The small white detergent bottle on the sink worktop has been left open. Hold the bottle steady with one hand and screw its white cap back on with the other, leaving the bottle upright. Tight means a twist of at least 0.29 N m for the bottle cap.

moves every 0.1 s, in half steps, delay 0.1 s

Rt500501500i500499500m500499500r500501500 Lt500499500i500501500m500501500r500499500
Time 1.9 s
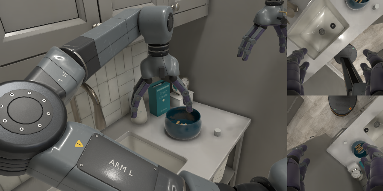C529 R610576461500600500400500492151t522413676i522587676m478587676r478413676e666538375 L503594401500600500600500508151t522588676i522412676m478412676r478588676e450544311

R495506503500498500500t500509500i500491500m500491500r500509500 L496506507506502499500t500491500i500509500m500509500r500491500
R488518507502494500500t500512500i500488500m500488500r500512500 L488516518517506498500t500488500i500512500m500512500r500488500
R478532513502490500500t500511500i500489500m500489500r500511500 L478530530528510494500t500489500i500511500m500511500r500489500
R467542519504486501500t500507499i500490499m500490499r500510499 L470542540539514493500t500492500i500504500m500504500r500496500e452582468
R462548520504486501500t500505500i500489500m500489500r500511500 L468548546541516493500t500495500i500504500m500504500r500496500e450598467
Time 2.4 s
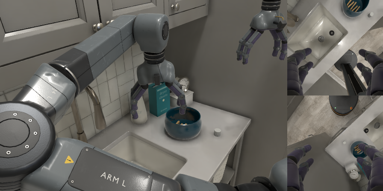C529 R606582463500600502401500484127t522426676i522573676m478573676r478427676e664540377 L499600408504598520600496501129t522574676i522425676m478425676r478575676e442555306

R470542515504486501500t500505500i500489500m500489500r500511500 L474542541534512494500t500502500i500502500m500502500r500498500
R478536513504488501500t500506500i500488500m500488500r500512500 L481534537530510497500t500498502i500516502m500516502r500484502
R482534514501490502500t500508500i500489500m500489500r500511500 L486530534527510498500t500499500i500503500m500503500r500497500
R482534514501490502500t500508500i500489500m500489500r500511500 L488532534525506498500t500492501i500511501m500511501r500489501
R478536513504488501500t500509500i500488500m500488500r500512500 L487534538521502497500t500482500i500523500m500523500r500477500
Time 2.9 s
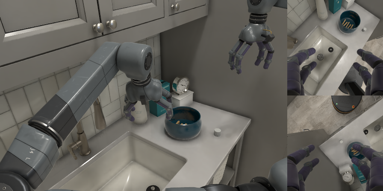C529 R599593468498600503404499473100t522437676i522555676m478555676r478445676e662544381 L494610420511588546599493489116t522570677i522434677m478434677r478566677e433586304

R476536513504488501500t500509500i500488500m500488500r500512500 L484536539521500497500t500501499i500495499m500495499r500505499e497632520
R478540513504488501500t500509500i500488500m500488500r500512500 L482538539521500497500e507624514
R475550517503484503500t500509500i500488500m500488500r500512500 L482546549524498495500e513612497
R469560519503480503500t500509500i500488500m500488500r500512500 L481554561528498494500e521602491
R468568521506478501500t500512500i500495500m500495500r500505500 L479562569530498495500
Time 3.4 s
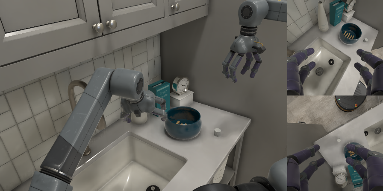C529 R591606472496600506409499459067t522451676i522538676m478538676r478462676e660549386 L489622434515575564599491487121t522570676i522430676m478430676r478570676e436618306

R466568521506478501500t500512500i500495500m500495500r500505500 L478564573530498495500
R469568517505478503500t500512500 L479562571528498496500
R473570516505478503500t500502500i500493499m500493499r500507499 L481562570523496497500
R476572515503478503500t500510497i500482495m500482495r500518495 L483560570519494498500
R475572517504478501500t500503499i500497499m500497499r500503499e486528517 L485560570516494502500e517536523
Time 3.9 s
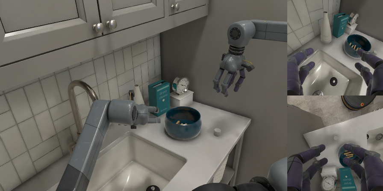C529 R582626477493599509420500440044t522465676i522527675m478527675r478473675e657557391 L483638454515558580599491488121t522570676i522430676m478430676r478570676e441633306

R477574517502476500500t500503500i500505501m500505501r500495501e484528517 L483560572516492504500
R478574513500476500500 L483562572516492502500
R481574512502476500500 L483560572516492502500
R485574511502476500500 L483560572516492504500
R487576509500476502500 L481558571514492503500
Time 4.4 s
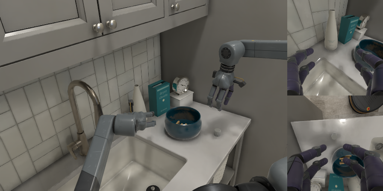C529 R576647481491599508436500423045t522468675i522532676m478532676r478468676e652567397 L478655475508547588600495493121t522570676i522430676m478430676r478570676e448645316

R488578507500476502500 L480558573514494503500e540544540
R490578506502476500500 L478558573514496503500
R493574504502476500500 L477558571514496503500
R495564503502480500500 L479548561514496503500
R500550500502484500500 L484538548510496502500
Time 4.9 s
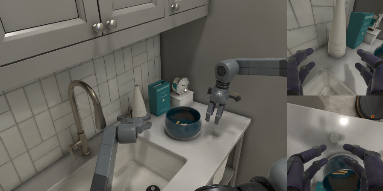C529 R574668483489599505455500411045t522468675i522532676m478532676r478468676e649579400 L473670495504537593600499496121t522570676i522430676m478430676r478570676e458653328

R500534500500488500500 L486524532506498501500
R500520498500494500500 L489514518504498501500
R499510498
L496502501502498500500
hold
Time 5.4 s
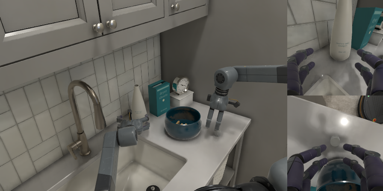C529 R574673483489599505460500408045t522468675i522532676m478532676r478468676e648582401 L471674500502533594600500498121t522570676i522430676m478430676r478570676e460654332

hold
hold
hold
R503512497500498500500 L515496497t500496500i500501500m500501500r500499500
R505524495 L531494501500502500500t500491500i500509501m500509501r500491501
R505536497 L531502524t500495500i500503500m500503500r500497500
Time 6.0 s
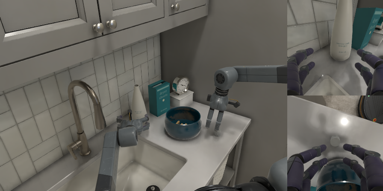C529 R574675482489599505461500408045t522468675i522532676m478532676r478468676e648583401 L473673500502533594600500498119t522568676i522430676m478430676r478570676e462655332

R502538499t500503500i500496500m500496500r500504500 L523508549t500498500i500504500m500504500r500496500
R500532500t500504500i500495500m500495500r500505500 L512512562i500502499m500502499r500498499
R500520502 L503512563i500504500m500504500r500496500
Rt500504500i500495500m500495500r500505500 L501508556t500498500
R500502498t500504500i500495500m500495500r500505500 L501504548t500497500i500507500m500507500r500493500e528490548
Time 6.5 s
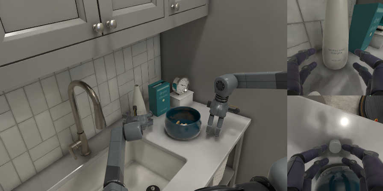C529 R574683482489599505461500408037t522472675i522527676m478527676r478473676e648587401 L477676514503533594600500497108t522564676i522437676m478437676r478563676e468653347

L502502533t500498500i500503500m500503500r500497500
Rt500504500i500495500m500495500r500505500 L501502521t500491500i500510500m500510500r500490500
Rt500499500i500501500m500495500r500504500 L498500510t500490500i500512500m500512500r500488500
Rr500505500 Lt500490500i500512500m500512500r500488500
Rm500495500r500505500 Lt500493500i500512500m500499500r500501500
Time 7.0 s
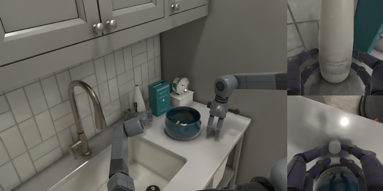C529 R574683482489599505461500408031t522474676i522525676m478520676r478479676e648587401 L477677521503533594600500497085t522554676i522449676m478447676r478554676e472651352

Rm500495500r500505500 L500500500t500494500i500506500
Rr500505500 Lt500498499i500505499m500506499r500493499
Rt500499500m500495500r500505500 Lt500489499i500517497m500520498r500479498
Rm500495500r500505500 Lt500481497i500530493m500531495r500469495
Rm500495500r500505500 Lt500479496i500532492m500532494r500467494
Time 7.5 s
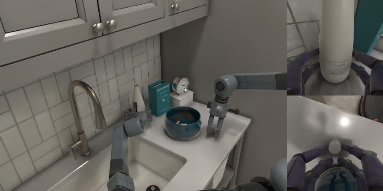C529 R574683482489599505461500408033t522473676i522525676m478514676r478487676e648587401 L477677521503533594600500497075t522549676i522454676m478450676r478552676e472651353

Rm500495500r500505500 Lt500481497i500531493
Rm500495500r500505500
Ri500499500m500499500r500501500 Li500527494r500472495
Rt500508498i500487496m500489495r500511495
Rt500502501i500497500m500497500r500503500
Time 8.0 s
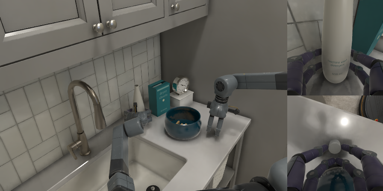C529 R574683482489599505461500408033t522473676i522525676m478509676r478491676e648587401 L477677521503533594600500497065t522544675i522460675m478456676r478547676e472652353

Rt500500501i500499500m500498499r500502499
Rt500508497i500489496m500487494r500513494 L500498498
Rt500516494i500477491m500476487r500524487
Rt500520491i500471487m500471483r500529483
Ri500472488
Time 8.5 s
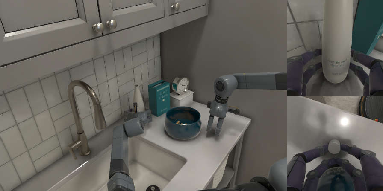C529 R574683482489599505461500408027t522476675i522521675m478507675r478493675e648587401 L477677521503533594600500497065t522544675i522460675m478456675r478547676e472652352

Rt500520493i500472488m500471484r500529484
Rt500519493
R500486498 L501492496
R500466498e503476497 L501484494
R497436495500496500500 L502476482
